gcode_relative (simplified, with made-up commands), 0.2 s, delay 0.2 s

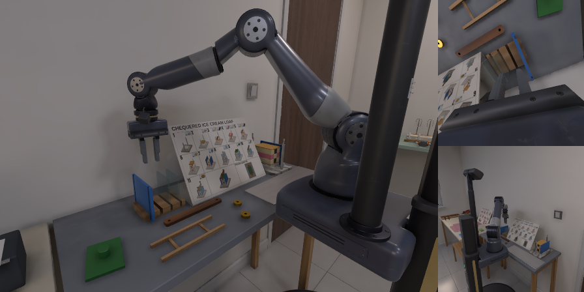R 448 430 182, -1 -2 -100, 7 100 -2, 26. Base. Camera -186 622 385, 78 -57 -25, -59 -81 0

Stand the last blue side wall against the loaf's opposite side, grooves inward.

G91 G1 X-1.2 Y9.5 Z-7.9 A0.1 B-0.1 C2.6 S26.2
